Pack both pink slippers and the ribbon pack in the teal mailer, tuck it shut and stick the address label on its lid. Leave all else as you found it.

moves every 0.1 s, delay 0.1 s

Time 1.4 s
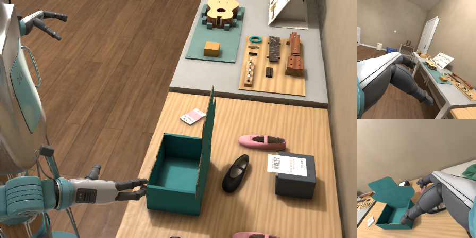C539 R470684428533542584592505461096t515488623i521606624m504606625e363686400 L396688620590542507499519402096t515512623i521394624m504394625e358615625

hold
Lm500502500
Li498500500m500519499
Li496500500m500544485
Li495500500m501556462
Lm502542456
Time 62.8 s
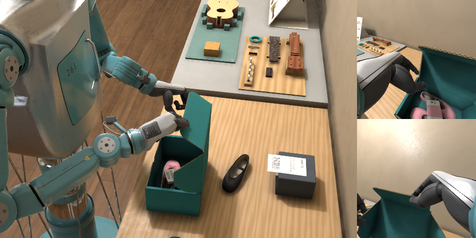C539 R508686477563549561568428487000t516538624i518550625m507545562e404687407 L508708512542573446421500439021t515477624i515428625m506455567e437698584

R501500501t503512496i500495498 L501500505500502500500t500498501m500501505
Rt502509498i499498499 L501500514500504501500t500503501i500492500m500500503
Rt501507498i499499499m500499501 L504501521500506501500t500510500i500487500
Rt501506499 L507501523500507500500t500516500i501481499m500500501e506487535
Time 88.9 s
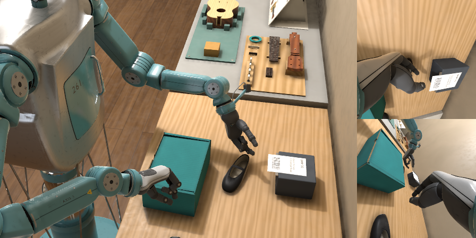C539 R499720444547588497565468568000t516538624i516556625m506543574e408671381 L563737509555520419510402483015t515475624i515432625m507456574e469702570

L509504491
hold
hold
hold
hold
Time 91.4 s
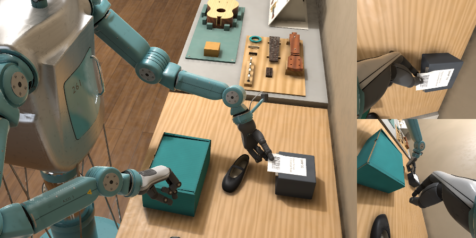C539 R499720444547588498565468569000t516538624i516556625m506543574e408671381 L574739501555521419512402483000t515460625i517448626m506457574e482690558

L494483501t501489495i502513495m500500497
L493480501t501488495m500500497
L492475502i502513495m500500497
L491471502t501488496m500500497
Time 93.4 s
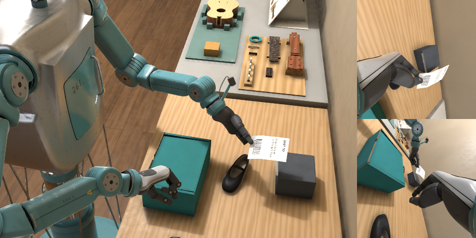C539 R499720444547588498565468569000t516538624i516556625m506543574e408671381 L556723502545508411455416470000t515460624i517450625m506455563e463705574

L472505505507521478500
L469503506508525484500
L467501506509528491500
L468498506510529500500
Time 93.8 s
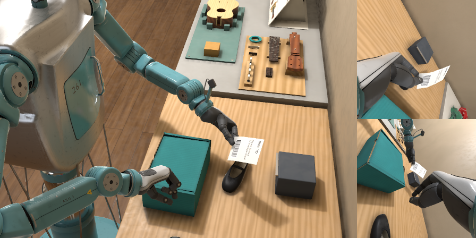C539 R499720444547588498565468569000t516538624i516556625m506543574e408671381 L543724503517509402425437481000t515460624i517450625m506455563e461702591

L471496506512528508500
R500500506498498501500 L474493504513526513500
R499500516495495501500 L475491501514525517500
R499499529491491502500 L476490498515524519500
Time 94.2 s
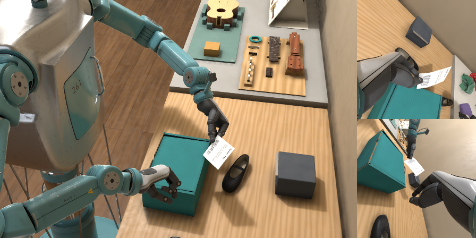C539 R499720446546589497564470570000t516538624i516556625m506543574e409671381 L529723505478525406429430498000t515460624i517450625m506455563e474685605

R499499541487487503500 L478489497515523520500
R499499547485485504500 L479488496516521521500
R499498548485485504500 L481488496517520521500
R498498541486487503500 L482488495517519521500
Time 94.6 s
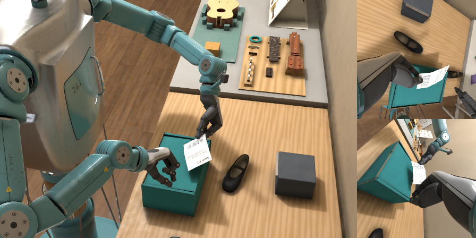C539 R498720462544589488551487585000t516538624i516556625m506543574e421679387 L519720505443532424452412500000t515460624i517450625m506455563e485677599

R498498530489491502500 L483489495516517520500
R499499518493495502500 L485491495513514516500
L489493496510510511500
R500499502500499500500 L494496498506506507500
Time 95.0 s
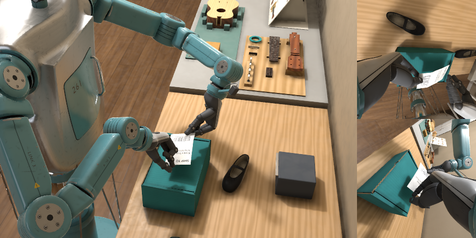C539 R498719473543588481541500591000t516538624i516556625m506543574e435685397 L511716504420527446475404489000t515460624i517450625m506455563e495672584

hold
hold
hold
R502504509 L501506498502500497500
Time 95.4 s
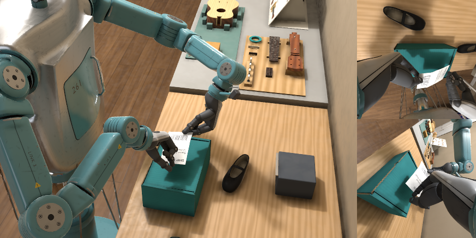C539 R498719473543588481540500592000t516538624i516556625m506543574e435685397 L510715503417525450478403487000t515460624i517450625m506455563e496671580

R503509519 L501512497503500495500
R504512525 L500516498503500494500
R505513524 L500518501504500493500
R504517516 L500516502504500493500e500499501
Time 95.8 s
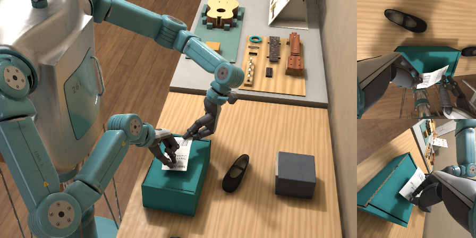C539 R499723481543588481540500592000t516538624i516556625m506543574e438689403 L510721503419533451472406483000t515460624i517450625m506455563e496672579

R501519508 L500513501503500494500e500498502
R500518502 L500507501502500497500
R500515501 L500503501
R500512500
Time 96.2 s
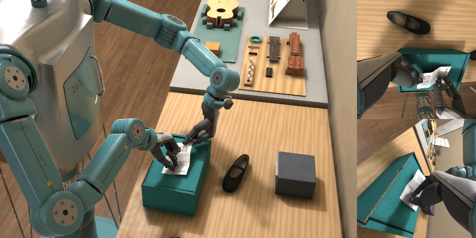C539 R500730484543588481540500592000t516538624i516556625m506543574e438692407 L510725503422540453466408479000t515460624i517449625m506455563e496672579

R500511500 Lt502491497i502509496
R499511498 Lt500497499i500503499
R499511498 Lt500501500i500499500
Rt501500500i500503501 Li500499500
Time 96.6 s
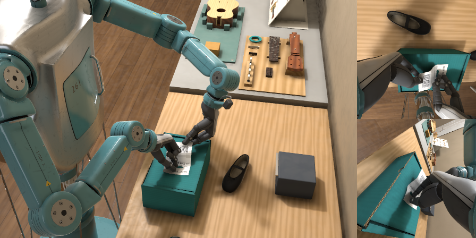C539 R500731485545588482540499592000t514537624i516554625m506543574e437693408 L510725503422540453466408479000t515460624i517449625m506455563e496672579

Ri499503501 Lt500502500i500498500
Ri499504501 Lt500503500i500498500
Ri499504502 Lt500506500i499492500m500500502
Ri499505502 Lt500507500i498489499m500501505
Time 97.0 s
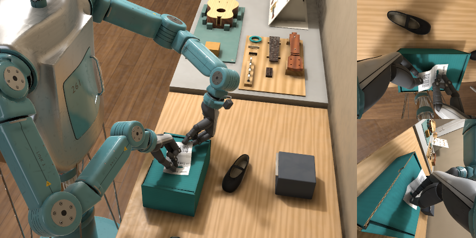C539 R500731485545588482540499592000t514537624i516554625m506543574e437693408 L510725504422540453466408479000t515463624i517447625m506455563e496672579

Lt500505500i498488499m500501504
Ri499506502 Li498491499m500501507
Ri499507502 L503500500500500499500i499495500
L502500499503500496500m500500505
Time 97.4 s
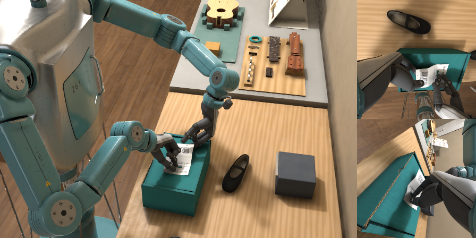C539 R500731485545588482540498592000t515537624i516554625m506543574e437693408 L510725504422540453466408479008t515468624i515434624m506457570e496672580

Rt502500501i499508502 L501500499507500492500i500500501
Ri499509502 L501500499510500489500i500502500m500500502
L500501499512500487500i500503500
Ri499509501 L500501499512500486500i500504500
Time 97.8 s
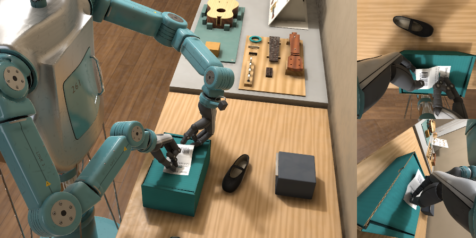C539 R500731485545588482540498592000t515538625i516554625m506543574e437693408 L510726503428554458455416470008t515469624i515433625m507457573e497670579

Rt502498500 L500502499512500486500i500504500
Ri499509502 L501502500511500487500
L502503501510500489500i500502500
L505502503508500492500
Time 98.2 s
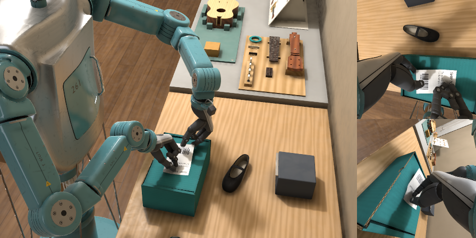C539 R500731485545588482540499592000t515538624i516556625m506543574e437693408 L510727504440574469440433457007t515469624i515437625m507457574e499667577

Rt503497500 L507501505506500494500
L509499507
Ri499509503 L510497509t500503500i500497500
Rt501498501i499506502 L513492511t500509500i500491500
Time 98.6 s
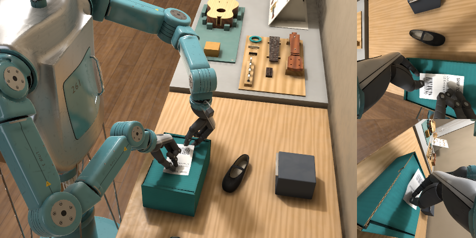C539 R500731485545588482540498592000t515537624i516555625m506543574e437693408 L513727506446580474435441452006t515469624i515437625m507457574e499665575

Rt500504499i500499499m500500499 L516487513t500514500i500486500
Rt500509497i501493497m500500497 L519482518499500502500t501517500i500483500
Rt501509497 L522479522498500503500t501518500i500482500
Rt501508498i501492498m500500497 L522476527495500506500t500519500i500482500
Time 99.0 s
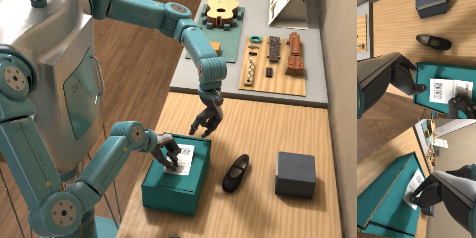C539 R500731485545588482540498592000t515541623i516554624m506544573e437693408 L520721513445579473436439453029t515484624i515422625m507457574e500662580

Ri501492497m500500497 L521474529493500509500t500519500i500482500
Rt501507498m500500497 L521474530492500510500t500518499i500485499e499486520
Rt500495501i500504501m500500502 L519476528492500509500t500514498i500488498
Rt500495502i499504502m500499504 L515480522493500507500
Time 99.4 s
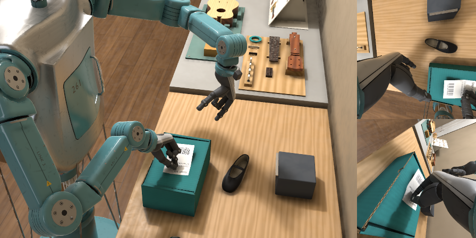C539 R500731485545588482540498592000t515542623i517553624m506544569e437693408 L528710525436569465444428459064t515507624i515400625m507457574e500657588

Ri499505502 L511486515495501505500
Ri499505502m500500502 L506493508
Rt500498501m500501501 L503499503500500501500
Rt500497501i499506502 L501501500
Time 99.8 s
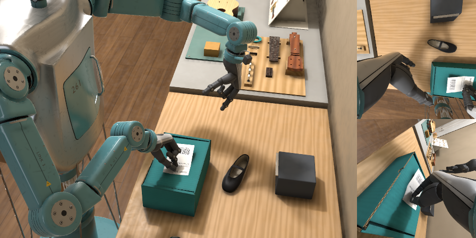C539 R500731485545588482540498592000t515539624i516554625m506543574e437693408 L532704530432562462448422465071t515512623i515395624m507457574e499654591

Rt501497501
Rt501496501i499507502
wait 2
Ri499508502
Rt502497500 L502501500
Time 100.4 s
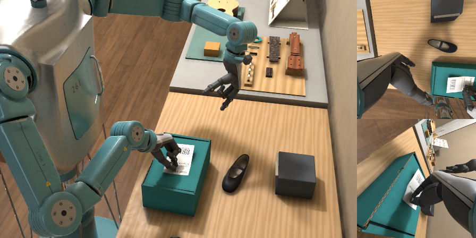C539 R500731485545588482540498592000t514538625i516554625m506544574e437693408 L532705530432562462449422464071t515512623i515395624m507457574e499654591

Ri499509502
Rt502497500
Ri499510502
hold
hold
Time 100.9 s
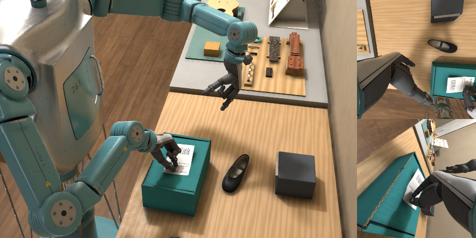C539 R500731485545588482540498592000t515536624i516555625m506544574e437693408 L532705530432563462449422464071t515512623i515395624m507457574e499654591

Ri499510502
Rt502499501
Ri499510502
R499505498i499510503
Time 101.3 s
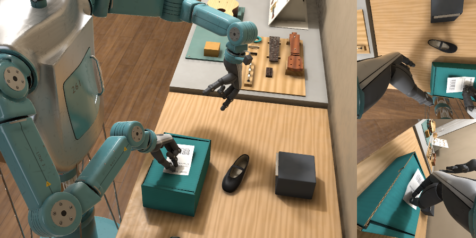C539 R500731485545588482540498592000t515537624i516555625m506544574e437693408 L532705530432563462449422464071t515512623i515395624m507457574e499654591

R500497499 L501501500
R504491506499494502500
R509487514500489500500t499500500i500503500
R509492519500491500500t499501500i501494499
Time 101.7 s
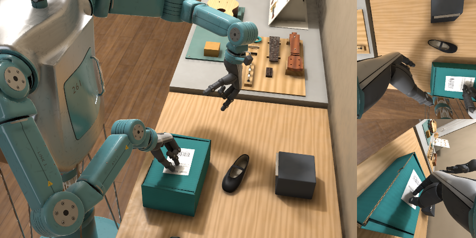C539 R500729485544588482537500593003t517536625i515564628m506544574e439692408 L532705530432562462449422464071t515512623i515395624m507457574e499654591

R505501520i501492498
R502509514
R500513505
R500512500
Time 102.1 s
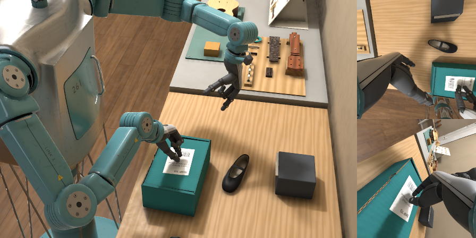C539 R503729493545588486530500595000t516537625i516558626m506544574e444692412 L532705530432562462449422464071t515512623i515395624m507457574e499654591

R500509499
R500509499
Rt500501499
R500503498
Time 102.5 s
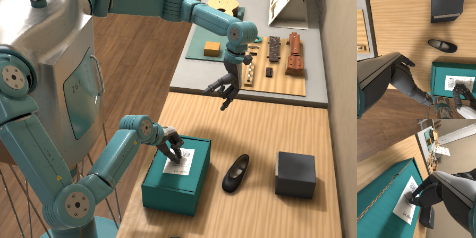C539 R503731493546588486530500595000t515537625i516556625m506544574e443693413 L532705530432563462449422464071t515512623i515395624m507457574e499654591

R500496499
R501490507i500501501
R503487517
R503493523
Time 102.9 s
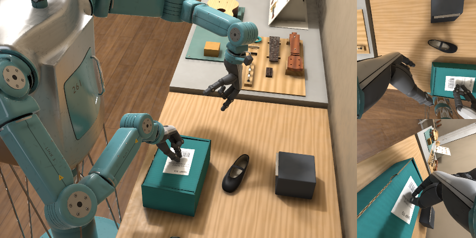C539 R503729494545588486530500595000t515538624i516557626m506544574e445693414 L532705530432562462449422464071t515512623i515395624m507457574e499654591

R503502523
R502509515i500499499
R500513506
R499513500
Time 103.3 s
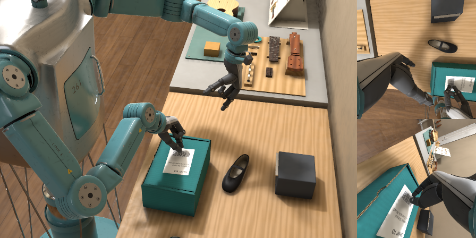C539 R504729503545588486530500595000t515538624i516557626m506544574e448695421 L532705530432562462449422464071t515512623i515395624m507457574e499654591

R500510500
hold
Ri499503501
R499502498
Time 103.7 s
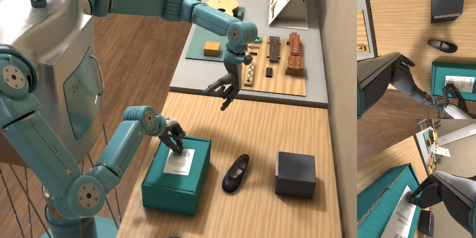C539 R504731503546588486530499595000t515538624i516554624m506544574e447696422 L532705530432563462449422464071t515512623i515395624m507457574e499654591

R499495497t501496501i499508502
R499485496t500490501i498514501
R499477493t500485500i499516500
R496476480t500483500i500516499
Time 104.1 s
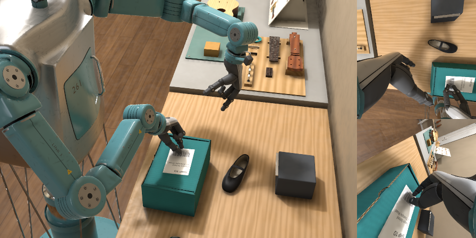C539 R504728502545588486530500595003t515534625i515561626m506544574e448695421 L532705530432562462449422464071t515512623i515395624m507457574e499654591

R492478464t500482500i500516500
R490480454t500481500i500516500e486479456
R489480451t500481500i500517500
R489480451t500481500i500517500
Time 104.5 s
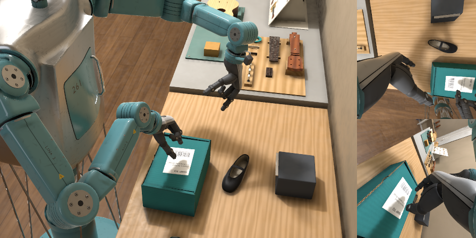C539 R501719490545588486530500595035t515513625i515582626m506544574e445689409 L532705530432562462449422464071t515512623i515395624m507457574e499654591

R489480451t500482499i500516499
R489481450t500486498i500513498
R489481450
R489481452
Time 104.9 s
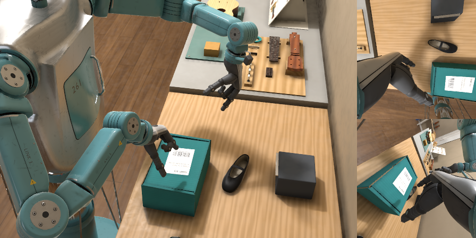C539 R496710469545588486530500595068t515491624i515603625m506544574e434676390 L532705530432562462449422464071t515512623i515395624m507457574e499654591

R490482455
R492486464
R494490475
R497495487
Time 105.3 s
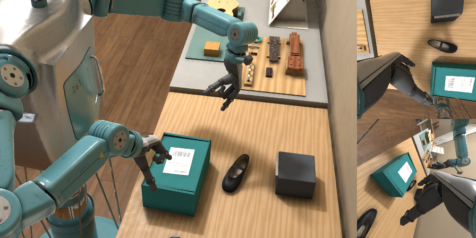C539 R492703450545588486530500595072t515488623i515605624m506544574e420661378 L532705530432562462449422464071t515512623i515395624m507457574e499654591

hold
hold
R500500500
hold
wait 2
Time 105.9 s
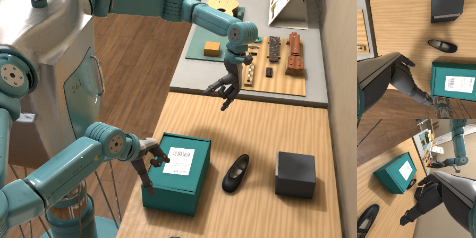C539 R491702447545588486530500595072t515488623i515605624m506544574e417657377 L532705530432562462449422464071t515512623i515395624m507457574e499654591

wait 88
R503503509t500501500i500499500
R505507519t500506501i500494501
R507509525t500512501i500489501
R507509526500501500500t500516501i500490500
